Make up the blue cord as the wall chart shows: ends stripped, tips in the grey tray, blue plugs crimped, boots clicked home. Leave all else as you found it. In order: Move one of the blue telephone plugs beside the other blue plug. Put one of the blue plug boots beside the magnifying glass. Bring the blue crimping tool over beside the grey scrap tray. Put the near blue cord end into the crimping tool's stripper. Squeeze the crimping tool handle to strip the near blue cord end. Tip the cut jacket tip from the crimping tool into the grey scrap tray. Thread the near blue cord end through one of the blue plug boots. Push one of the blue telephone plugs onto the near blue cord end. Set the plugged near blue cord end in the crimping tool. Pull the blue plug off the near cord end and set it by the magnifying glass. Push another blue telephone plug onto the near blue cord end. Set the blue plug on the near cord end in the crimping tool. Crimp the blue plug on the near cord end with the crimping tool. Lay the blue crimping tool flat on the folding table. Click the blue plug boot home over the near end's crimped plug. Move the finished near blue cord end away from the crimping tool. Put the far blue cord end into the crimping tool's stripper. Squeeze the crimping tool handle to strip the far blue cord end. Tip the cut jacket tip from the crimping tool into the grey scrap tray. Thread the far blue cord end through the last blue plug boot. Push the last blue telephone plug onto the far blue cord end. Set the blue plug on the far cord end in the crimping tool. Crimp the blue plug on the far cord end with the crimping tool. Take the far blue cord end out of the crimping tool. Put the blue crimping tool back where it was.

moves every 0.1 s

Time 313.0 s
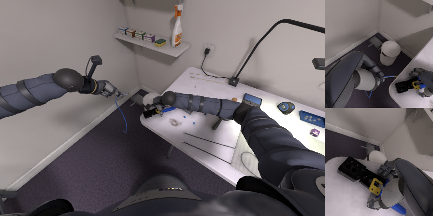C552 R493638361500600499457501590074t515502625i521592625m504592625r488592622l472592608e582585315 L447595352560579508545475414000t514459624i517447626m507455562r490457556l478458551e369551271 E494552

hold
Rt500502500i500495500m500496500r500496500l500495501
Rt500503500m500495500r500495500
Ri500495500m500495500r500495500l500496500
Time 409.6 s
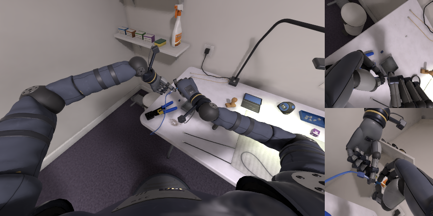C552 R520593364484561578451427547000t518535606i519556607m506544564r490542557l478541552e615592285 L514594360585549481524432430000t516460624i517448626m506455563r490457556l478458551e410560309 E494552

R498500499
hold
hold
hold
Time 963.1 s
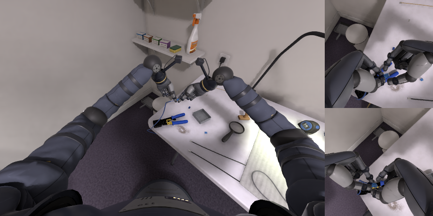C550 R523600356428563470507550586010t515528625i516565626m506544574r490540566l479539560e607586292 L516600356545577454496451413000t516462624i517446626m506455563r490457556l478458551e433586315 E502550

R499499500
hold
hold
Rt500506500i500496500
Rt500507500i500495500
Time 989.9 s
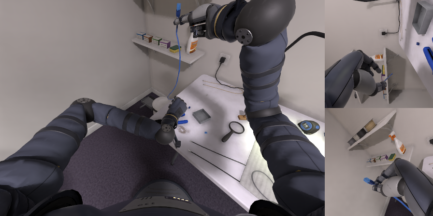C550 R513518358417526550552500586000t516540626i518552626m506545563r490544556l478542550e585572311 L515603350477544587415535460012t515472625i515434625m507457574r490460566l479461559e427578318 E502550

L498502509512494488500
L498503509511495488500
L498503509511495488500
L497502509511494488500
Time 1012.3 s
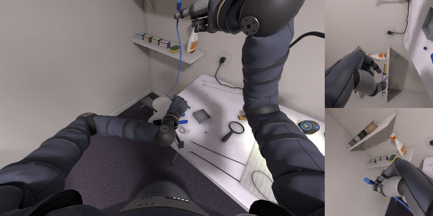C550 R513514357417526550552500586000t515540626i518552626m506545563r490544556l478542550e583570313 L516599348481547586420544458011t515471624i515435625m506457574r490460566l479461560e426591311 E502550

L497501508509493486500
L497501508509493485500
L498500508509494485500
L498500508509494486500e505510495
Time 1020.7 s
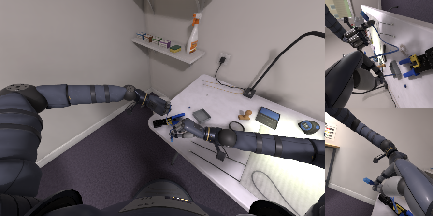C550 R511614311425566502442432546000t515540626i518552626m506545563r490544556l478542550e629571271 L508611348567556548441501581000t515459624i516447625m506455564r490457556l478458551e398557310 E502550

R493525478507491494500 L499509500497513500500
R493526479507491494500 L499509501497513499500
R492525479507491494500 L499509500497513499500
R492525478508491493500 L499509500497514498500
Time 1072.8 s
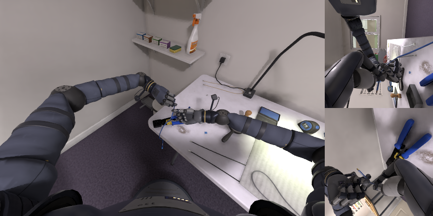C550 R515607341404471501474587542000t515542625i517552626m506545563r490543556l478542551e623580275 L515603348583555498481533593000t508447620i519460621m506456566r490459561l479460555e420564319 E502550

Lt507510505i498489504r500500501l500500501
Lm500500505r500501502l500501502
Lm500500506r500501503l501501503
Lt507507504i498491504m500501505r500500502l501500501
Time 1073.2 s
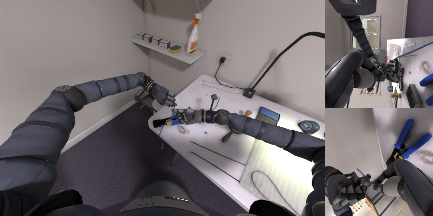C550 R515607341404471501474587542000t515542625i517552626m506545563r490543556l478542551e623580275 L515603348583555498481533593000t507447620i519460621m506456568r490460564l479461558e420564319 E502550

hold
Lt508507503m500501502r500500499
Lt508509504i498489504m500501503
Lm500501504r500500501l500500501
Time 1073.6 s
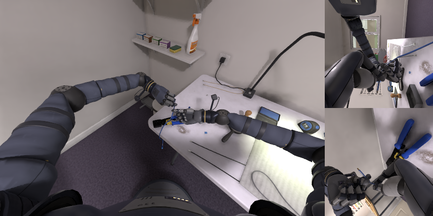C550 R515607341404471501474587542000t515542625i517552626m506545563r490543556l478542551e623580275 L515603348583555498481533593000t507448620i519460621m506456569r490459564l479461558e420564319 E502550

hold
Lt508507503i498491503r500500501
hold
Li498491504m500500502r500500499l500500499
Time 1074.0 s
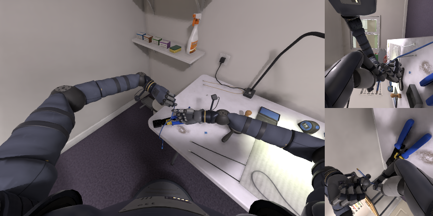C550 R515607341404471501474587542000t515542625i517552626m506545563r490543556l478542551e623580275 L515603348583555498481533593000t507448620i519461620m506456570r490459565l479461559e420564319 E502550

hold
hold
Lt508509504i498489504
Lm500501503
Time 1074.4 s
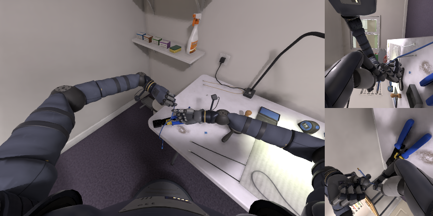C550 R515607341404471501474587542000t515542625i517552626m506545563r490543556l478542551e623580275 L515603348583555498481533593000t507448620i519460621m506456569r490459564l479461558e420564319 E502550

hold
Lm500500504r500500501l500500501
hold
hold
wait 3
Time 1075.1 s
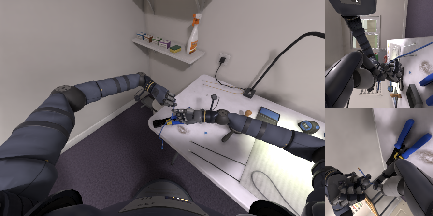C550 R515607341404471501474587542000t515542625i517552626m506545563r490543556l478542551e623580276 L515603348583555498481533593000t507448620i519460622m506456572r490459565l478461559e420564319 E502550

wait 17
Lm500501503r500500501l500500501
hold
hold
hold
hold
hold
hold
hold
hold
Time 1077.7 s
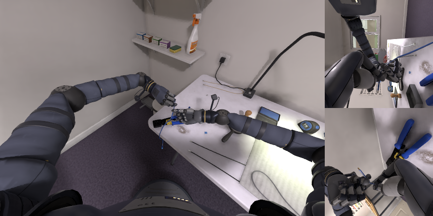C550 R515607341404471501474587542000t515542625i517552626m506545563r490543556l478542551e623580275 L515603348583555498481533593000t507448620i519460622m506457572r490459566l478461560e420564319 E502550

hold
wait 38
Li499491503
Lt514497497i500497501
hold
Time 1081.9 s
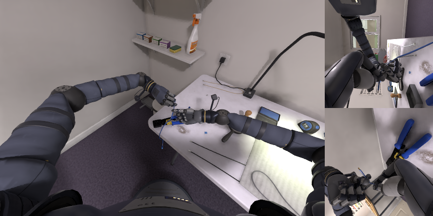C550 R515607341404471501474587542000t515542625i517552626m506545563r490543556l478542551e623580275 L515603348583555498481533593000t508448619i519460621m506457573r490459566l478461560e420564319 E502550

Lt513498498
Lt511499499i500495502
Lt510500499
hold
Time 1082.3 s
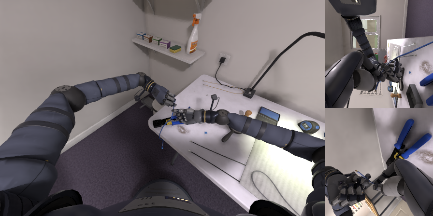C550 R515607341404471501474587542000t515542625i517552626m506545563r490543556l478542551e623580275 L515603348583555498481533593000t511447617i519462621m506457574r490459566l478461560e420564319 E502550

hold
hold
hold
hold
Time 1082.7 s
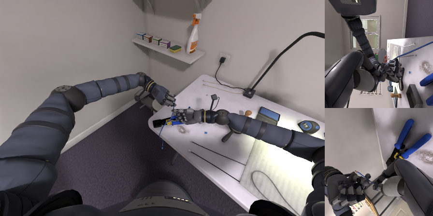C550 R515607341404471501474587542000t515542625i517552626m506545563r490543556l478542551e623580276 L515603348583555498481533593000t512447616i519462621m506457574r490459566l478461560e420564319 E502550

Lt509500500i500496502
Lt509499499i500497501
hold
hold
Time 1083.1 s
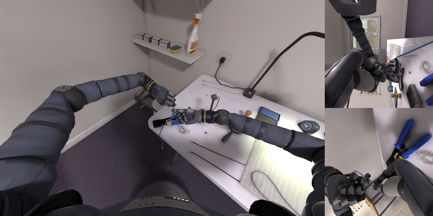C550 R515607341404471501474587542000t515542625i517552626m506545563r490543556l478542551e623580275 L515603348583555498481533593000t511448616i519464619m506457574r490459566l478461560e420564319 E502550

hold
hold
hold
Li500494503
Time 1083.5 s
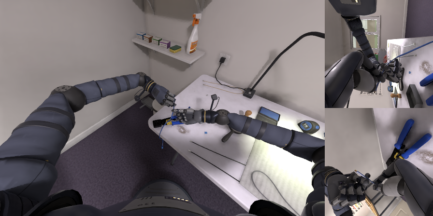C550 R515607341404471501474587542000t515542625i517552626m506545563r490543556l478542551e623580275 L515603348583555498481533593000t511448616i519464619m506457574r490459566l478461560e420564319 E502550

Li500495503
R502500502500499501500 L502500501499499500500
R505500504500498501500 L504500504499498500500i500496502
R509501509500496500500e498506500 L509501508500496500500
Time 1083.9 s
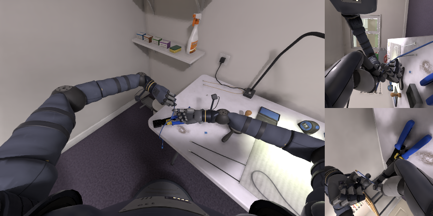C550 R516607342404470500473587542000t515542625i517552626m506545563r490543556l478542551e623580275 L516603349583555498480534592000t511448616i519463620m506457574r490459566l478461560e420565320 E502550

R514501515500494500500e495508503 L514501513500494500500
R519502519500493500500 L518501517500492500500
R523501522500491500500 L521502520500491500500
R525501524500490500500 L523502521500490500500
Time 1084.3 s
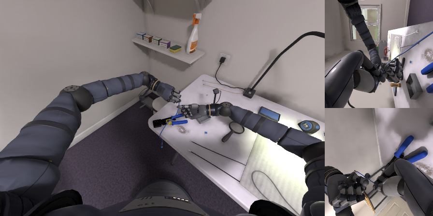C550 R524607349405471489469587539000t515542625i517552626m506545563r490543556l478542551e620583278 L524604356583555507470534589000t511448616i519464620m506457574r490459566l478461560e426566321 E502550

R526501526500490500500e483508518 L524501522501489500500
R525502526500490500500 L523501522501489500500
R524503524500490500500 L523502522500490500500
R522501523500490500500 L521502520500491500500
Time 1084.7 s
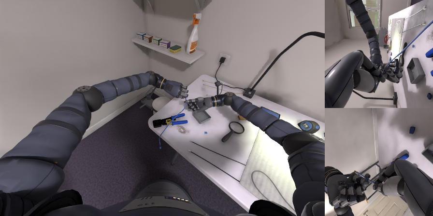C550 R536608360408471475463587533000t515542625i517552626m506545563r490543556l478542551e612585287 L534604366581555520456534583000t511448616i519464620m506457574r490459566l478461560e435567322 E502550

R520501520500491500500 L519501517501492500500
R515501515500494500500 L514501513501493500500
R509500509500496500500 L509501508500495500500
R505500505 L505500504
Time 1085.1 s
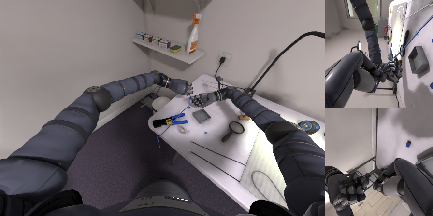C550 R543608366411470466460587529000t515542625i517552626m506545563r490543556l478542551e603583297 L540605372578555528448533579000t511448616i519464620m506457574r490459566l478461560e442568322 E502550

hold
hold
Li500496502
hold
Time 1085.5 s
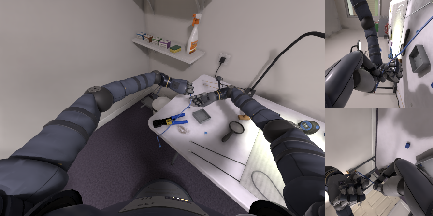C550 R543609367411470465460587529000t515542625i517552626m506545563r490543556l478542551e602583298 L541605373578555528448533579000t511448616i519464620m506457574r490459566l478461560e442568322 E502550

hold
hold
hold
hold
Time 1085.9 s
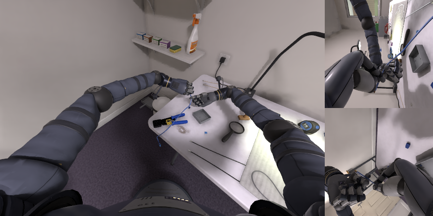C550 R543609367411470465460587529000t515542625i517552626m506545563r490543556l478542551e602583297 L541605373578555528448533579000t511448616i519464620m506457574r490459566l478461560e442568322 E502550

hold
hold
hold
hold
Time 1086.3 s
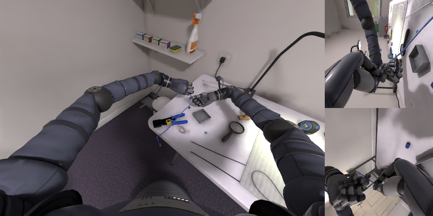C550 R543609367411470465460587529000t515542625i517552626m506545563r490543556l478542551e602583297 L541605373578555528448533579000t511448616i519464620m506457574r490459566l478461560e442568322 E502550

hold
hold
hold
hold
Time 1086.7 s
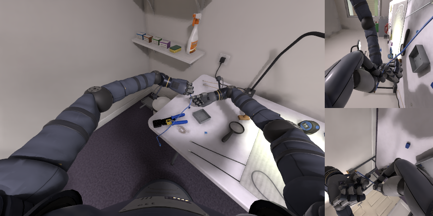C550 R543609367411470465460587529000t515542625i517552626m506545563r490543556l478542551e602583297 L541605373578555528448533579000t511448616i519464620m506457574r490459566l478461560e442568322 E502550

Lt508503503
Lt507504505
Lt507505505
Lt507508506
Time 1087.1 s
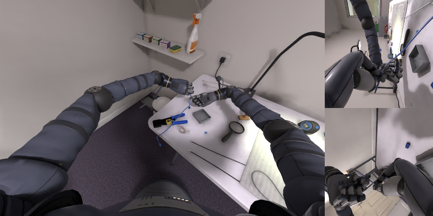C550 R543609367411470465460587529000t515542625i517552626m506545563r490543556l478542551e602583297 L541605373578555528448533579000t510447618i519463620m506457575r490459566l478461560e442568322 E502550

Lt507509505i500497501
Lt509515507
Lt511520507
Lt510524508
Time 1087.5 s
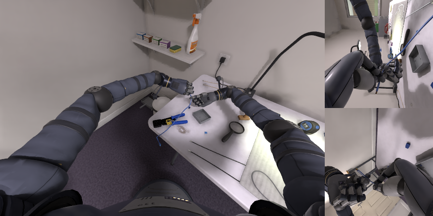C550 R543609367411470465460587529000t515542625i517552626m506545563r490543556l478542551e602583297 L541605373578555528448533579000t509449620i520464619m506457575r490459566l478461560e442568322 E502550

Lt510527507
Lt508528508i500497502
Lt509528507
hold
